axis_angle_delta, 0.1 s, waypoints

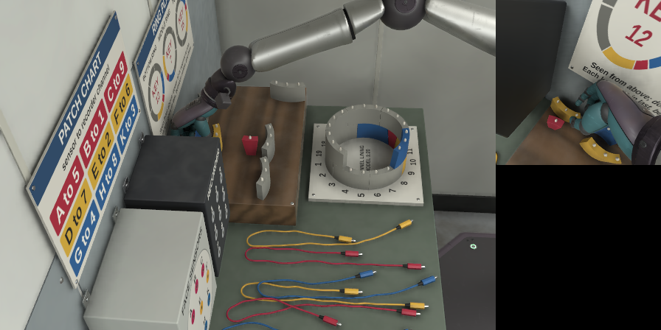R 839 119 81, 1 26 -97, 99 10 4, 14, tips 14 27 124, 15 67 125, 6 43 74, -10 41 66, -22 39 59. Base. Camera 522 1101 1064, 13 -69 -71, -99 -12 -7

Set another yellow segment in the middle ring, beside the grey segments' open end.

position: 0.1 0.0 -0.2; rotation: 0.53 -0.81 -0.24 0.1; gripper: 1.3; thumb: 0.0 0.1 0.0; index: -0.1 -0.1 0.0; middle: 0.0 0.0 0.0; ring: 0.0 0.0 0.0; little: 0.0 0.0 0.0
base: 0.0 0.0 0.0
